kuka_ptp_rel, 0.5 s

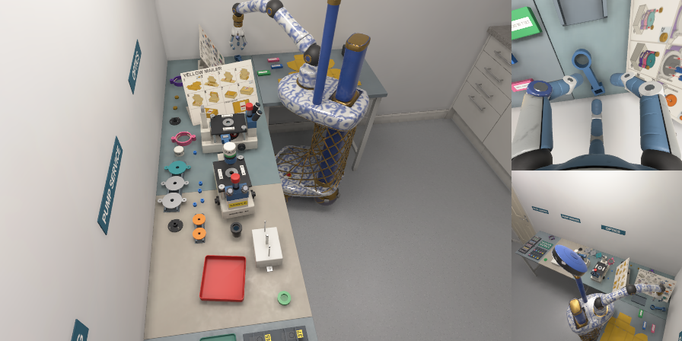R joints 11 56 -2 58 1 62 -16, 672 -135 965, 7 -2 -100, 100 5 6, 46, tips 0 -31 146, 27 16 147, -27 16 146. Torso joints 591. Base. Camera -594 1578 2093, 36 -56 -75, -84 -55 0

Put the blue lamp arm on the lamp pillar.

PTP_REL {A1 4.40, A2 14.50, A3 -0.72, A4 -13.93, A5 1.24, A6 -1.90, A7 0.53}
GRIP(45.7)
